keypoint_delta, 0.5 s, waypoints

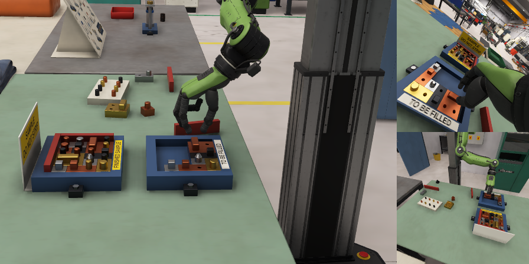R 13 474 1142, -4 100 0, -99 -4 -10, 19, tips 15 30 124, 24 64 126, 6 64 125, -10 40 66. Base. Camera 558, 1 39 92, 100 -4 0

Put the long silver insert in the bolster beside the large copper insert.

R499500501505500500496500499t500499500i500500500m500500500r500500500 B500500459
